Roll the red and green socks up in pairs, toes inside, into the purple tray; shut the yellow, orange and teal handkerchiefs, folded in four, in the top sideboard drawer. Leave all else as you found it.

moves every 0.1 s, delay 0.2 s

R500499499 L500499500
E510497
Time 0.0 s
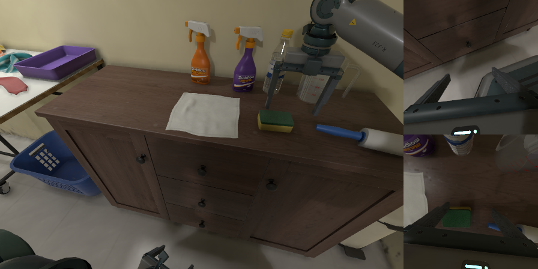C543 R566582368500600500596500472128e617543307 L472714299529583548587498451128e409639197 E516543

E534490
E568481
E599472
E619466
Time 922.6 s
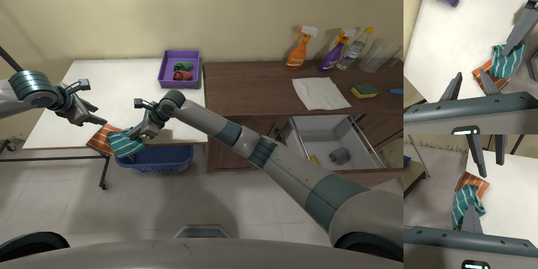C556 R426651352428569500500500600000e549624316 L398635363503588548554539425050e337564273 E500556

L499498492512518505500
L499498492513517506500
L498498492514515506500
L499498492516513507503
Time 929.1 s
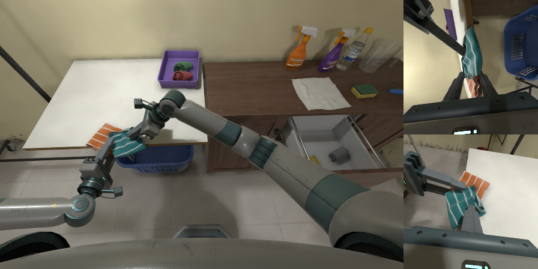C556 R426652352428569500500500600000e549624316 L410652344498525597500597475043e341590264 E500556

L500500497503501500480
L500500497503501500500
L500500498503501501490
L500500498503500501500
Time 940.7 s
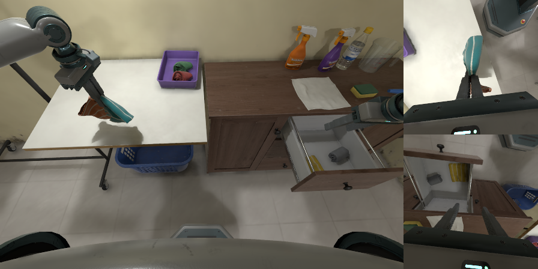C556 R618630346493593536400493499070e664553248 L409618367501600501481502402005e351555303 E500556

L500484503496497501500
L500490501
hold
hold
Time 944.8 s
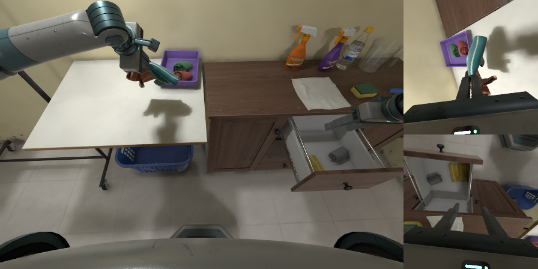C556 R618630346493593536400493499070e663553248 L448604399505581558494558419005e369556322 E500556

hold
hold
hold
hold
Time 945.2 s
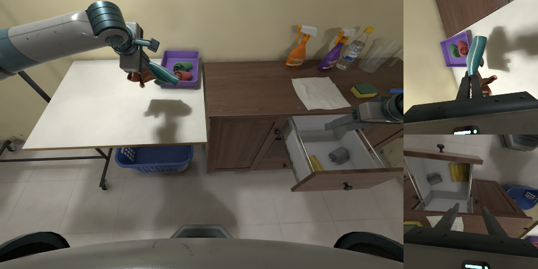C556 R618630346493593536400493499070e663553248 L448604399505581558494558419005e369556322 E500556

hold
hold
hold
hold
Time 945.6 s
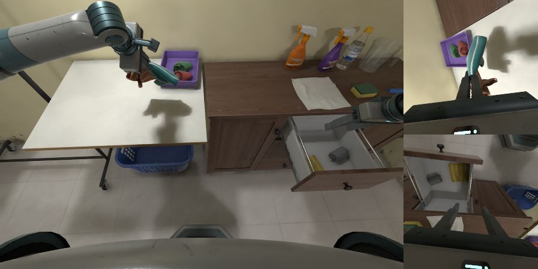C556 R618630346493593536400493499070e663553248 L448604399505581558494558419005e369556322 E500556

hold
hold
hold
hold
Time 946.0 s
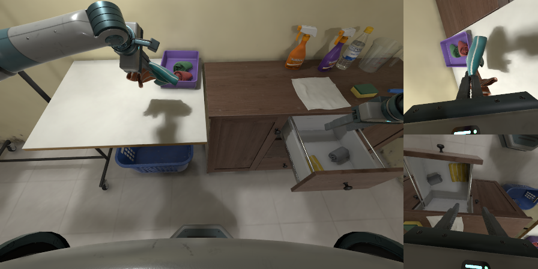C556 R618630346493593536400493499070e663553248 L448604399505581558494558419005e369556322 E500556

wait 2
B500499500
B500498500
B501497500
B501496500
B501495500
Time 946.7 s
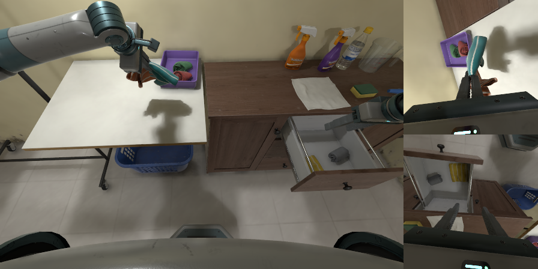C556 R618630346493593536400493499070e664553248 L448604399505581558494558419005e369556322 E500556

B501495500
B501494500
L499499499 B501493500
B501493500
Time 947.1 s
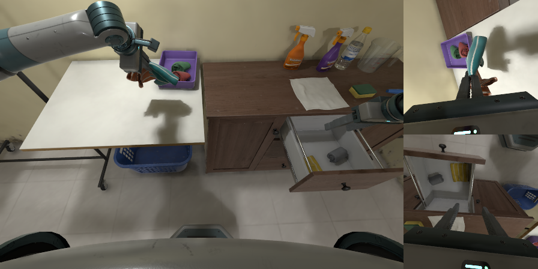C556 R618630346493593536400493499070e663553248 L448604399505581558494558419005e368556322 E500556

B501492500
B502491500
B502491500
B502491500
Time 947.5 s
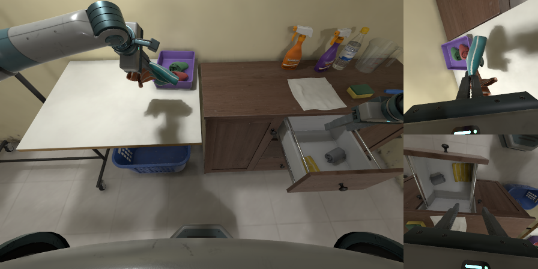C556 R618630346493593536400493499070e664553248 L448604399505581558494558419005e369556322 E500556

B502491500
B502490500
B501490500
B501489500
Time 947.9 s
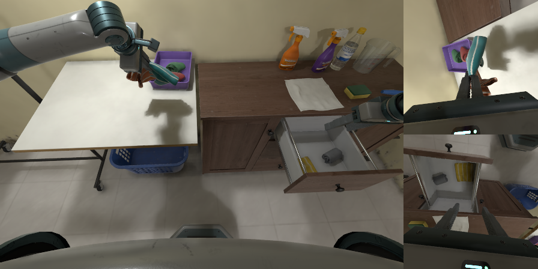C556 R618630346493593536400493499070e664553248 L448604399505581558494558419005e369556322 E500556

B502489500
B502489500
B502490500
B502490500
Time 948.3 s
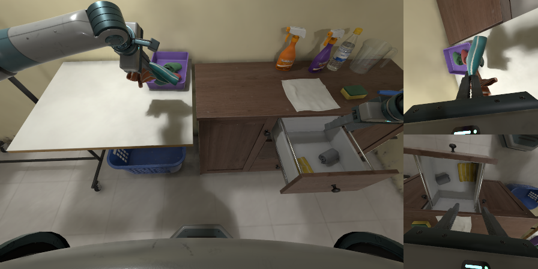C556 R618630346493593536400493499070e663553248 L448604399505581558494558419005e369556322 E500556

B502490500
B502490500
B502490500
B502491500
